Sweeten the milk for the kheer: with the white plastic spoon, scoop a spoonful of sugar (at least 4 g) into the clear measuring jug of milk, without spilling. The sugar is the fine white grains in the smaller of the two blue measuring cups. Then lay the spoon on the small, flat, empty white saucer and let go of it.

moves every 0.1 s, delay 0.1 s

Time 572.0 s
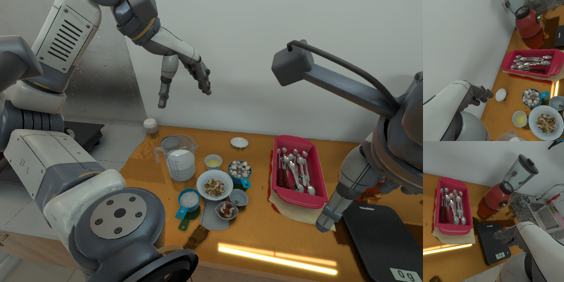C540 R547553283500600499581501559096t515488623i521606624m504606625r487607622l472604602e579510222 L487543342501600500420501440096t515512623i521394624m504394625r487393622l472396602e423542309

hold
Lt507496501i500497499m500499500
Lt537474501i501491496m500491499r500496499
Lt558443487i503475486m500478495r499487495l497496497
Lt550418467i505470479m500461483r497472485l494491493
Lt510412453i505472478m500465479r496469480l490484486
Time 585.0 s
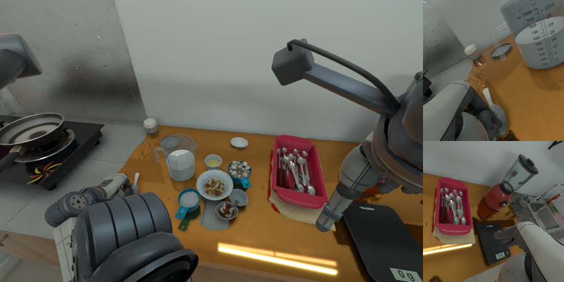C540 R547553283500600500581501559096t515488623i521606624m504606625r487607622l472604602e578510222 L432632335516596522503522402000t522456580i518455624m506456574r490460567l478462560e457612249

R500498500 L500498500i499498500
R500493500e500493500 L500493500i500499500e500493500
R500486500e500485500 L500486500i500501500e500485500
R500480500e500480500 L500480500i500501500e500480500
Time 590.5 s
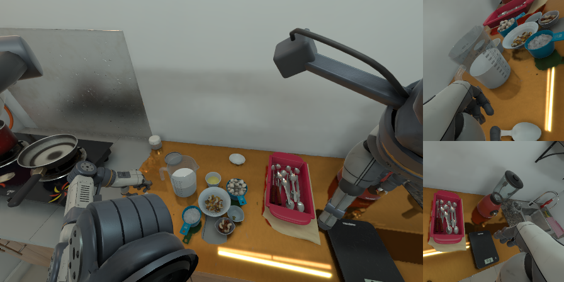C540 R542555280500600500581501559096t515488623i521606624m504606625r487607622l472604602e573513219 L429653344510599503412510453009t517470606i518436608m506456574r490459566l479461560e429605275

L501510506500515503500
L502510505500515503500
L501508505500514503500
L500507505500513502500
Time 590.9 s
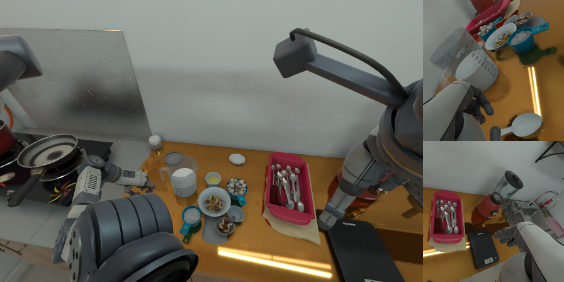C540 R542555280500600500581501559096t515488623i521606624m504606625r487607622l472604602e573513219 L429657346507600500404507474009t517470606i518436608m506457574r490459566l479461560e428601285

L501506504499510502500
L501505503499507502500
L500502501500504501500
hold
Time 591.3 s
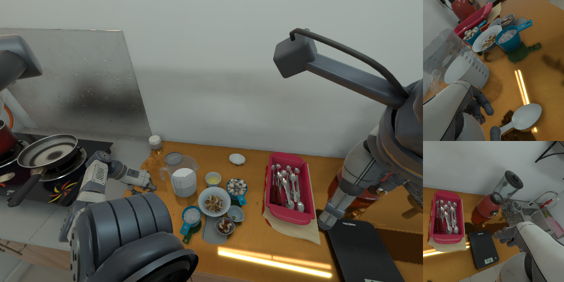C540 R542555280500600500581501559096t515488623i521606624m504606625r487607622l472604602e573513219 L429660348504600498401503490009t517470606i518436608m506457574r490459566l479461560e428598292

hold
hold
L499502500
L499504501
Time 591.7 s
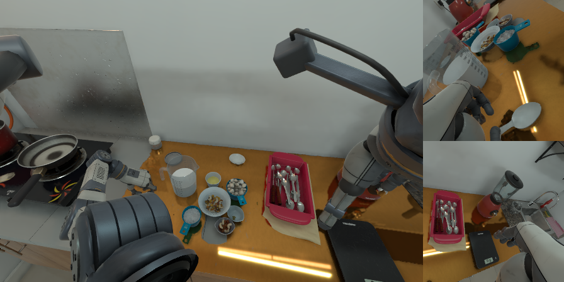C540 R542555280500600500581501559096t515488623i521606624m504606625r487607622l472604602e573513219 L429660348503600499400503491009t517470606i518436608m506457574r490459566l479461560e428598292

L498504502499500500500
L497504501
L498505501
L498505501
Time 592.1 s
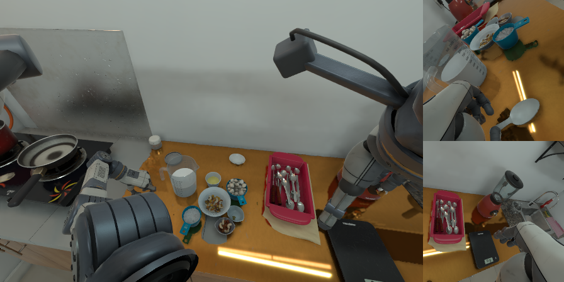C540 R542555280500600500581501559096t515488623i521606624m504606625r487607622l472604602e573513219 L428662348504600498400503491009t517470606i518436608m506457574r490459566l479461560e429597294

L498505502499500500500
L498505501
L499505500
L500505500
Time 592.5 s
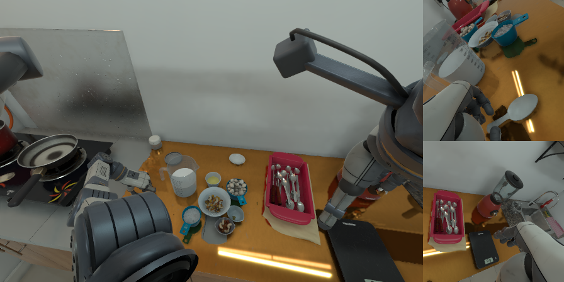C540 R542555280500600500581501559096t515488623i521606624m504606625r487607622l472604602e573513219 L427664348504600497400503491009t517470606i518436608m506457574r490459566l479461560e430596297

L500506500
L500506500
L500505500
L500505500
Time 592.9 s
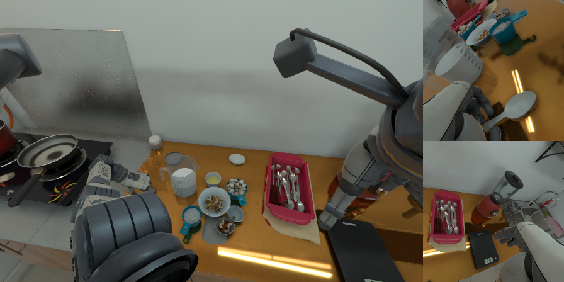C540 R542555280500600500581501559096t515488623i521606624m504606625r487607622l472604602e573513219 L427667348504600497400503491009t517470606i518436608m506457574r490459566l479461560e431596299

L500505501
L500500500
Lt500500501
hold
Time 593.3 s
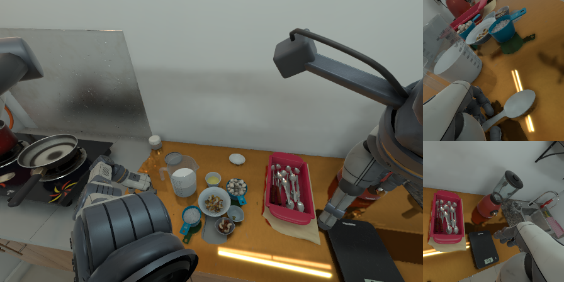C540 R542555280500600500581501559096t515488623i521606624m504606625r487607622l472604602e573513219 L427668349503600497400503491009t517470606i518436608m506457574r490459566l479461560e431595300

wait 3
Lt500498500i500502500
Lt500495500i501505500
hold
Li501505500
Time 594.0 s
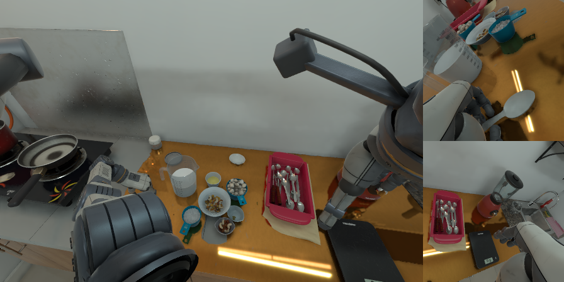C540 R542555280500600500581501559096t515488623i521606624m504606625r487607622l472604602e573513219 L427668348503600497400503491004t517467606i518439608m506457574r490459566l479461560e431595300

Li500505500
Lt500499500i500505500
Lt500503500i500501500
L500501500t500500499i500501499m500500499r500500499l500500499
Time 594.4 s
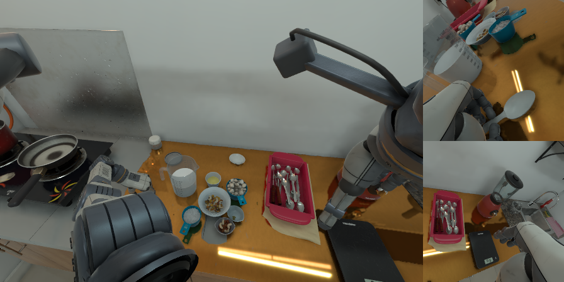C540 R542555280500600500581501559096t515488623i521606624m504606625r487607622l472604602e573513219 L427667348504600497400503491000t517466606i518444608m506457574r490459566l479461560e431595300

Lt501498498i501502498m500500497r500500497l500500497
Ll501500497
L500501500t500497499i500504499m500500497r500500497
Lm500500497r500500497l501499497
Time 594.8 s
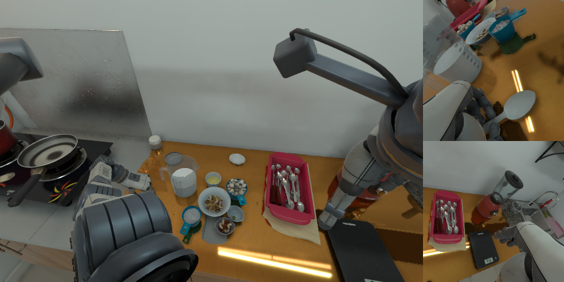C540 R542555280500600500581501559096t515488623i521606624m504606625r487607622l472604602e573513219 L427668348503600497400503491000t518465605i519444607m506456571r491459563l479461557e431595300

Lm500500497
Lm500500497r499500497l500500498
Lm500500497r499500497l500500498
L500502500m500500497r500499498
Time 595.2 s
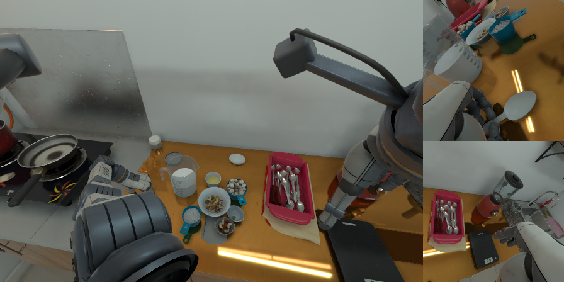C540 R542555280500600500581501559096t515488623i521606624m504606625r487607622l472604602e573513219 L427668349504600497400503491000t518465605i519445607m507456568r490460560l479460554e431595300

hold
Lm500499498r500499499l500499499
hold
L500500500
hold
L500499500
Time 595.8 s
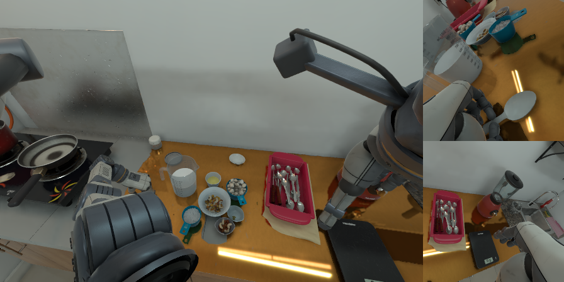C540 R542555280500600500581501559096t515488623i521606624m504606625r487607622l472604602e573513219 L427667349503600497400503491000t518465605i519445607m507455564r490459558l479459552e431595300

L500495500500499500500
L500490500501498501500t500497499i501504498r500499499
L501489499501494504500
L502491497502489508500
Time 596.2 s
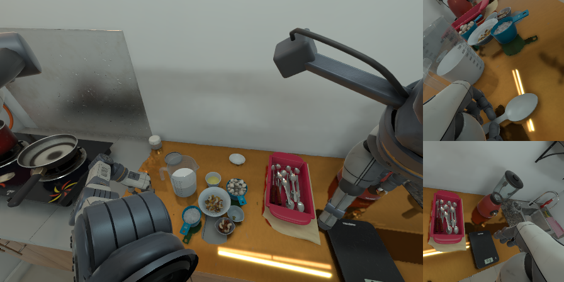C540 R542555280500600499581501559096t515488623i521606624m504606625r487607622l472604602e573513219 L427665349503600497401502489000t518465606i519446607m507455564r490458558l478459552e430597297

L503491495502487511500
L504489493502486511500
L506486492502485511500
L509484490502485511500
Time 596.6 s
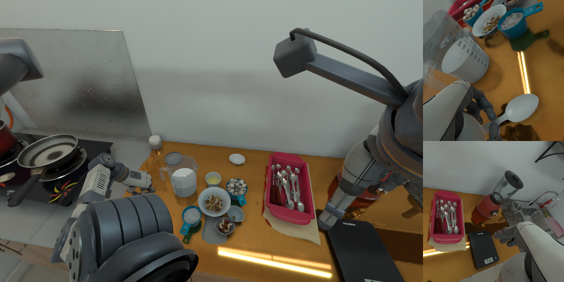C540 R542555280500600499581501559096t515488623i521606624m504606625r487607622l472604602e573513219 L428661346488599499405488471000t518465606i519446607m507455564r490458557l479459552e428602281

L512482487502485511500
L514480485502486511500
L517479484501487512500
L520479483501487513500
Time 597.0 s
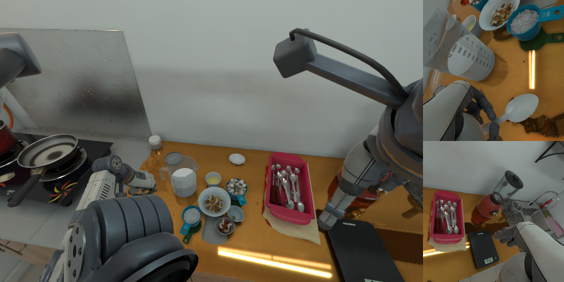C540 R542555280500600499581501559096t515488623i521606624m504606625r487607622l472604602e573513219 L432653341471596498417474450000t518465606i519446607m507455564r490458557l479459552e428605267

L523480483502488514500
L524481484503489514500
L525483486504489515500e511508495
L525486488505489515500
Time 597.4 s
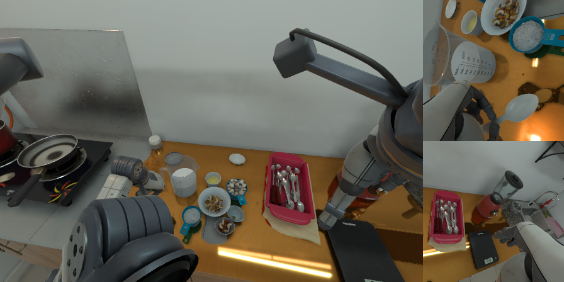C540 R542555280500600499581501559096t515488623i521606624m504606625r487607622l472604602e573513219 L440644333452588494435460435000t518465606i519446607m507455564r490458557l479459552e431607260

L524489491507490513500e507506504
L523492493509490513500e506506506
L522495494510489512500e511508507
L521498496511489510500
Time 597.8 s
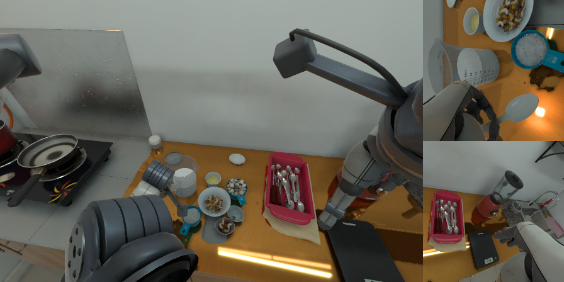C540 R542555280500600499581501559096t515488623i521606624m504606625r487607622l472604602e573513219 L450638328436576494455456422000t518465606i519446607m507455564r490458557l479459552e435610261

L519500497513491509500e509506505
L516502498514492508500e507504504
L515503499515492507500e509505500
L513503500516493506500
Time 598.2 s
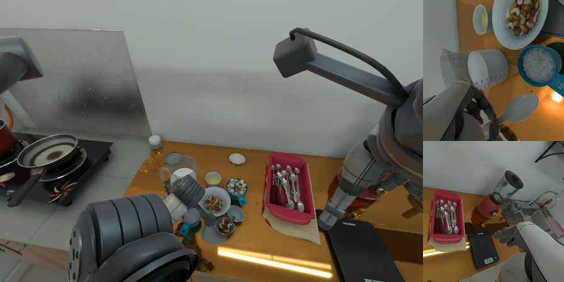C540 R542555280500600499581501559096t515488623i521606624m504606625r487607622l472604602e573513219 L459638327426567498473468409000t518465606i519446607m507455564r490458557l479459552e439613263

L511504500516495505500
L508504500515496504500t500495498i500503499
L506503500513498503500
L504502500509499503500
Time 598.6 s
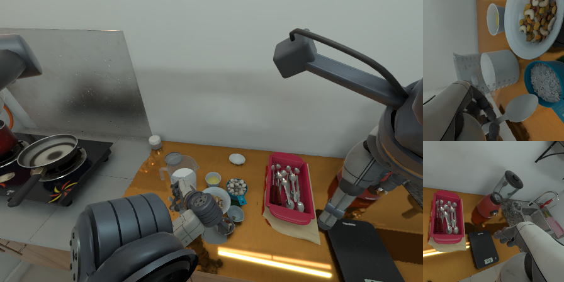C540 R542555280500600500581501559096t515488623i521606624m504606625r487607622l472604602e573513219 L464639327421561507483489402000t518465606i519446607m507455564r490458557l479459552e443615261

L502501500
L501500500501500500500
hold
hold
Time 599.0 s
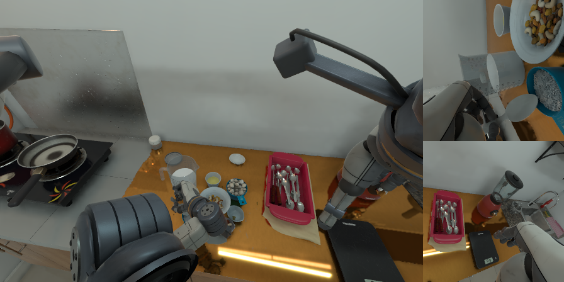C540 R542555280500600499581501559096t515488623i521606624m504606625r487607622l472604602e573513219 L465639327420558512484497401000t517464606i519446608m507455564r490458557l479459552e444615260

L499502500
L499504500501500500500
L500507500
L501509499502500499500
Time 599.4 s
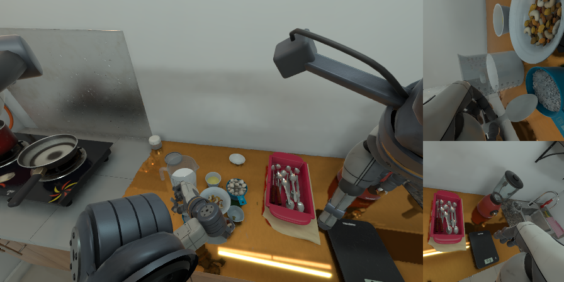C540 R542555280500600499581501559096t515488623i521606624m504606625r487607622l472604602e573513219 L465640327420558512484498401000t517464606i519446608m507455564r490458557l479459552e443615260

L501511499502501499500e495498501
L501512499502501499500e493497505
L501512500502501499500e494497505
L501512500502501499500e495498504
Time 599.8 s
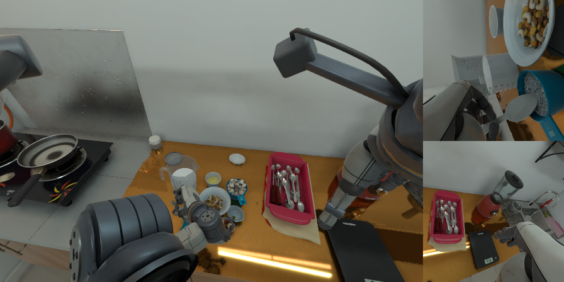C540 R542555280500600499581501559096t515488623i521606624m504606625r487607622l472604602e573513219 L465645327420559514483501401000t517464606i519446608m507455564r490458557l479459552e442614260

L501512500502500497500e496498501
L501511500501500495500
L501511500499500490500
L501510500498500485500
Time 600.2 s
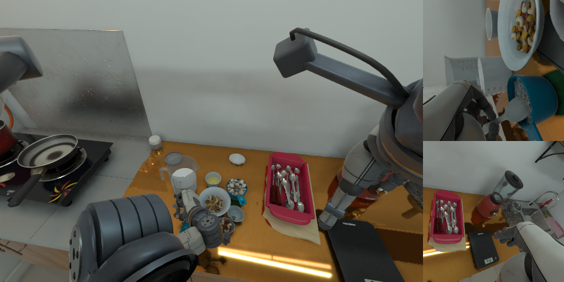C540 R542555280500600500581501559096t515488623i521606624m504606625r487607622l472604602e573513219 L466650327423562516482504402000t517464606i519446608m507455564r490458557l479459552e440613260

L501508499497500483500
L501506500497500482500
L499503501497500482500
L496500501497500482500
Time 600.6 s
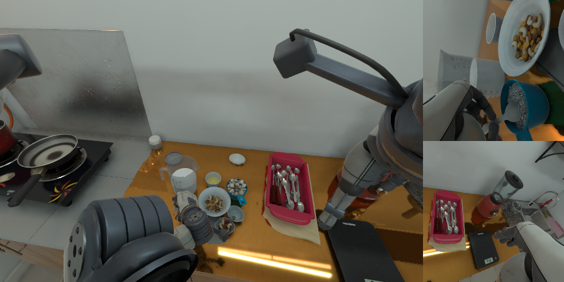C540 R542555280500600500581501559096t515488623i521606624m504606625r487607622l472604602e573513219 L467655327441580513484504401000t517464606i519446608m507455564r490458557l479459552e435610257

L495499501498500482500
L495499501498501483500
L496500501497501483500
L497500501497500482500
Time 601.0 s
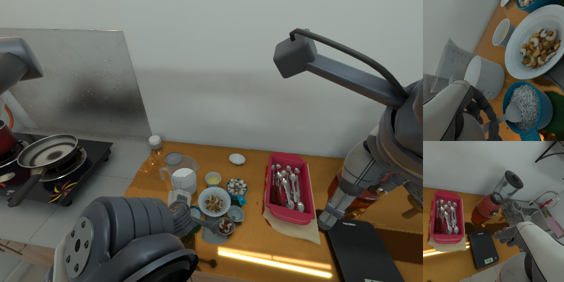C540 R542555280500600499581501559096t515488623i521606624m504606625r487607622l472604602e573513219 L466655327465593509485504401000t517464606i519446608m507455564r490458557l479459552e428603253

L497499500497500482500
L497499500497500482500
L497499500497500482500e488482494
L498497500497500483500e491485493
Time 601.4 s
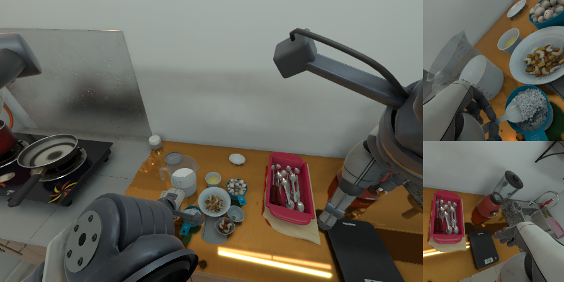C540 R542555280500600500581501559096t515488623i521606624m504606625r487607622l472604602e573513219 L465655327492600504485503401000t517464606i519446608m507455564r490458557l479459552e421594251

L498496500497500483500t502496499e493487494
L499496500498500485500e494488496
L499498500498500489500e495492498
L500499500499500493500
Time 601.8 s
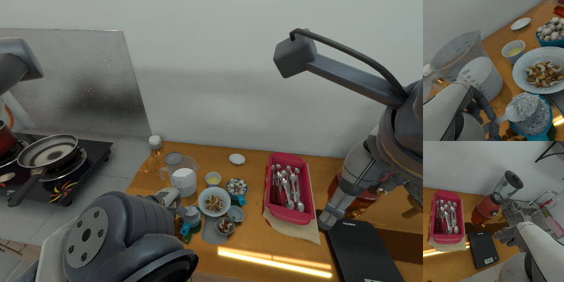C540 R542555280500600500581501559096t515488623i521606624m504606625r487607622l472604602e573513219 L465654327517599500486502401000t518464607i519446608m507455564r490458557l479459552e417588248

L500499500500500496500
hold
hold
hold
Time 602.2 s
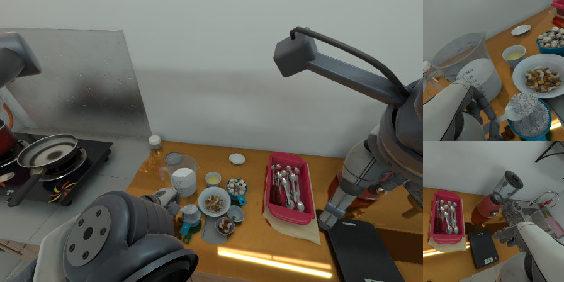C540 R542555280500600500581501559096t515488623i521606624m504606625r487607622l472604602e573513219 L466653327524597499486503401000t518464607i519446608m507455564r490458557l479459552e416586248

hold
hold
hold
L499498500e502501498
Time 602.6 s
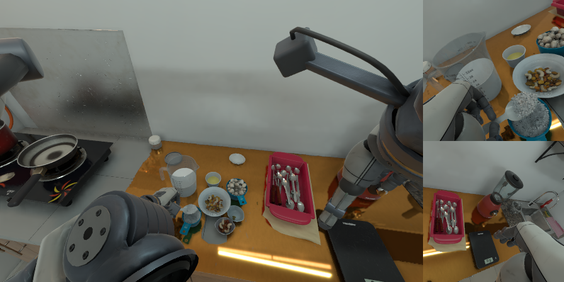C540 R542555280500600500581501559096t515488623i521606624m504606625r487607622l472604602e573513219 L466653327524597499486503401000t518464607i519446608m507455564r490458557l479459552e416586248

L497495500e502500496
L495490500500501501500e500497495
L492486500e496491497
L488480502500502501500e494488498
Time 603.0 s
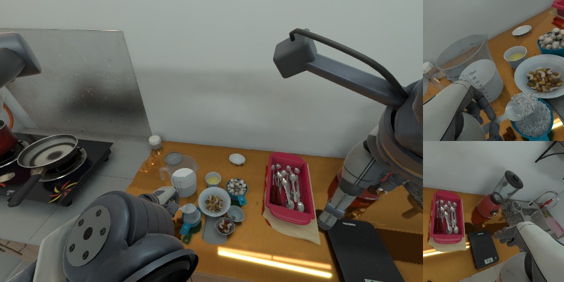C540 R542555280500600500581501559096t515488623i521606624m504606625r487607622l472604602e573513219 L464651327523597499486503401000t518464607i519446608m507455564r490458557l479459552e417586247

L486475505500502502500e497492497
L486471509500503503500e499497500
L487469514500504503500e497498506
L488470520501504503500e496502513
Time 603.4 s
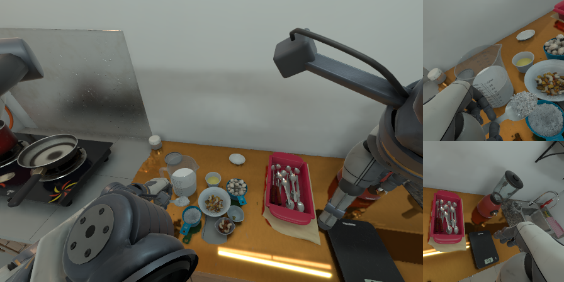C540 R542555280500600500581501559096t515488623i521606624m504606625r487607622l472604602e573513219 L459640329520598499482502402000t518464607i519446608m507455564r490458557l479459552e415583246

L490472524501504503500e498509521
L493476529501504504500e500515529
L495481533501504504500e503517536
L497488536501504503500e507519539
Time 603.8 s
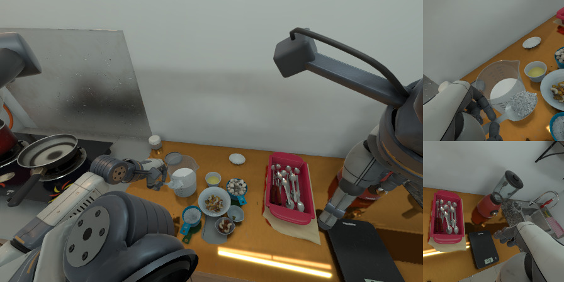C540 R542555280500600500581501559096t515488623i521606624m504606625r487607622l472604602e573513219 L454627340515599499476502403000t518464607i519446608m507455564r490458557l479459552e414586255

L499493537501503503500e511519540
L501498535501502502500e512515537
L503502531501502501500e508507531
L502505525e504501523
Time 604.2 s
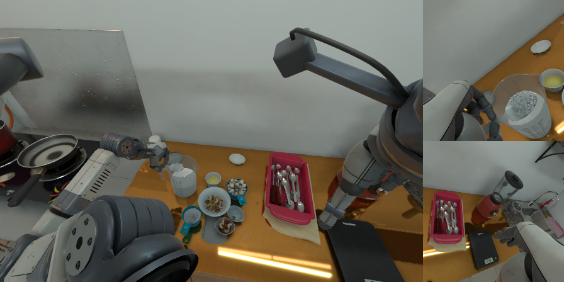C540 R542555280500600500581500559096t515488623i521606624m504606625r487607622l472604602e573513219 L454624356511599499471502404000t518464607i519446608m507455564r490458557l479459552e418594272

L501505518500501501500e503499517
L502504512e502499511
L502503507
hold
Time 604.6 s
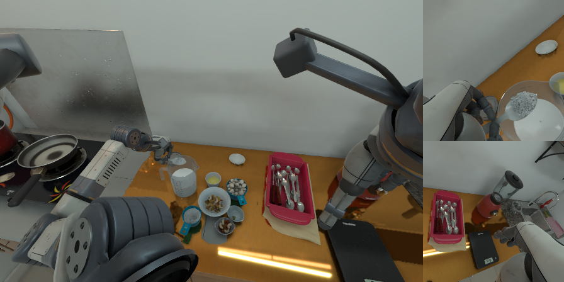C540 R542555280500600500581500559096t515488623i521606624m504606625r487607622l472604602e573513219 L455626364510599499469502405000t518464607i519446608m507455564r490458557l479459552e420594280

L500500501
hold
hold
hold
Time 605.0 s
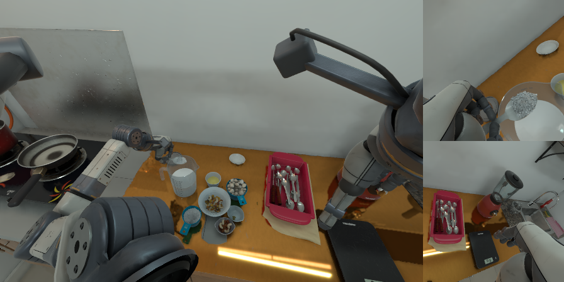C540 R542555280500600500581501559096t515488623i521606624m504606625r487607622l472604602e573513219 L455626365510599499469502405000t518464607i519446608m507455564r490458557l479459552e420593281

hold
hold
hold
L499499500501500502500
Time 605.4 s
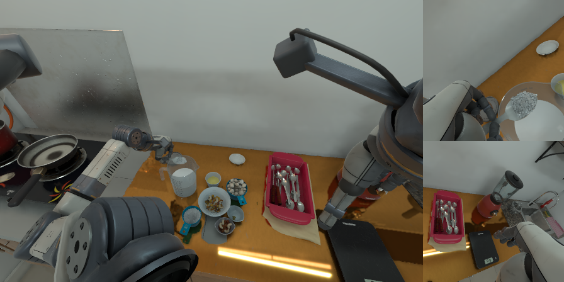C540 R542555280500600499581501559096t515488623i521606624m504606625r487607622l472604602e573513219 L455626365510599499469502405000t518464607i519446608m507455564r490458557l479459552e420593281

L499498500502500505500
L500498500504500510500
L501497500505500513500
L500495500505500515500
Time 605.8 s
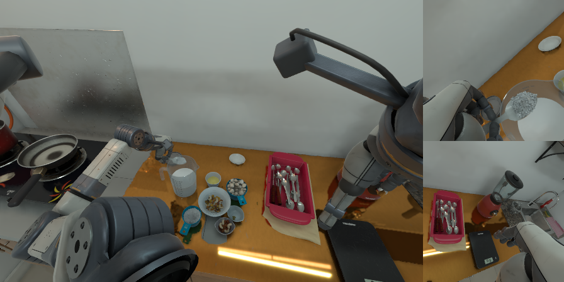C540 R542555280500600499581501559096t515488623i521606624m504606625r487607622l472604602e573513219 L454626366502600502469503405000t518464607i519446608m507455564r490458557l479459552e419593281

L500495501506500516500
L502495501506500517500
L502496500506500517500
L503496499506500516500
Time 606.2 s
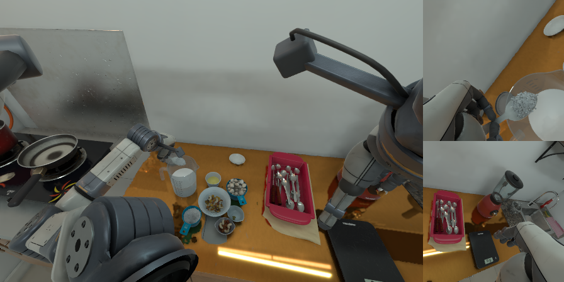C540 R542555280500600499581501559096t515488623i521606624m504606625r487607622l472604602e573513219 L454624366478597511468504405000t518464607i519446608m507455564r490458557l479459552e419591283

L503496499506500516500
L504496499506500517500
L505497499506500517500t500496497
L505497499506501516500
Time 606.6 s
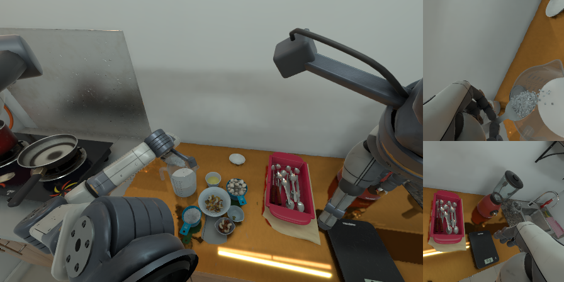C540 R542555280500600500581501559096t515488623i521606624m504606625r487607622l472604602e573513219 L454621366455587520467505406000t518464607i519446608m507455564r490458557l479459552e419589287

L505497498505501516500
L506498498505500516500e504491520
L507498498506500516500e506490522
L506498498506500516500
